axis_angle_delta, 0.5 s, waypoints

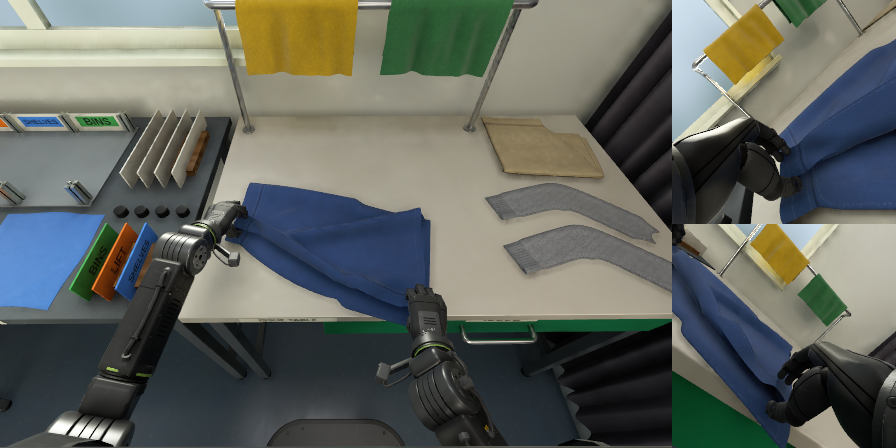R 358 -147 809, 45 -4 -89, 89 -8 46, 30, tips 13 18 104, 17 61 105, 3 61 105, -10 61 102, -23 63 92. L 567 227 811, 41 -8 -91, -89 18 -42, 29, tips 12 -19 105, 18 -60 105, 3 -60 105, -10 -61 102, -23 -62 91. Base. Head 0 53. Camera 125 0 1392, 60 0 -80, 0 -100 0

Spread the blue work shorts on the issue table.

right position: 0.8 0.4 0.5; rotation: 0.10 0.98 -0.15 10.5; gripper: 8.1; thumb: 0.0 -2.6 0.0; index: 0.0 2.5 0.0; middle: 0.0 2.5 0.1; ring: 0.0 2.6 0.0; little: 0.0 2.3 -0.5
left position: 0.6 -0.7 0.9; rotation: 0.22 0.96 -0.17 15.9; gripper: 6.3; thumb: 0.0 1.7 0.0; index: 0.0 -1.8 0.0; middle: 0.0 -1.7 0.0; ring: 0.0 -1.8 0.0; little: 0.0 -1.5 -0.1
base: 0.0 0.0 0.0
